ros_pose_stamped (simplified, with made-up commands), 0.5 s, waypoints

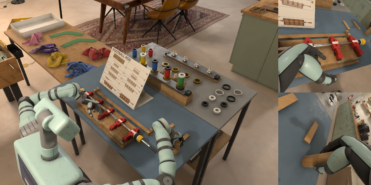R 644 -218 53, -7 -24 -97, 97 -25 0, 26, tips 13 16 105, 17 55 105, 4 55 106. L 429 234 113, -25 -78 -57, -91 -1 42, 33, tips 12 -8 104, 13 -70 106, 5 -37 62. Base. Camera -51 -651 1089, 53 56 -64, 73 -68 0
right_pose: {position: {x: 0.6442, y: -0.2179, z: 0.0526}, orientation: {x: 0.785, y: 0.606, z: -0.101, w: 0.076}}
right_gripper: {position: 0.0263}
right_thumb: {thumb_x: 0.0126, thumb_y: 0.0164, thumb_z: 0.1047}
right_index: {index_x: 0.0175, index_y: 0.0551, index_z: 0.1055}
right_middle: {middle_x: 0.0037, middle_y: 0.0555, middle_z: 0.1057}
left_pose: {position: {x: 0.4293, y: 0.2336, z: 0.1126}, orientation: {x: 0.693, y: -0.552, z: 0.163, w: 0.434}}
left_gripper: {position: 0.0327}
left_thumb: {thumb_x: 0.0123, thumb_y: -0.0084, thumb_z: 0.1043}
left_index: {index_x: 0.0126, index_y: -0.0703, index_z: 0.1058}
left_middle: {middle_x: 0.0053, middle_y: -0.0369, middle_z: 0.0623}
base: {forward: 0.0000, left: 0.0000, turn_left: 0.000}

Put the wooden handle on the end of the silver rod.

right_pose: {position: {x: 0.6232, y: -0.2257, z: 0.0926}, orientation: {x: 0.794, y: 0.606, z: -0.030, w: -0.038}}
right_gripper: {position: 0.0101}
right_thumb: {thumb_x: 0.0135, thumb_y: 0.0300, thumb_z: 0.1024}
right_index: {index_x: 0.0176, index_y: 0.0494, index_z: 0.1039}
right_middle: {middle_x: 0.0037, middle_y: 0.0521, middle_z: 0.1046}
left_pose: {position: {x: 0.4293, y: 0.2330, z: 0.1128}, orientation: {x: 0.688, y: -0.556, z: 0.165, w: 0.437}}
left_gripper: {position: 0.0323}
left_thumb: {thumb_x: 0.0124, thumb_y: -0.0083, thumb_z: 0.1043}
left_index: {index_x: 0.0127, index_y: -0.0705, index_z: 0.1058}
left_middle: {middle_x: 0.0053, middle_y: -0.0368, middle_z: 0.0630}
base: {forward: -0.0002, left: -0.0005, turn_left: 0.000}
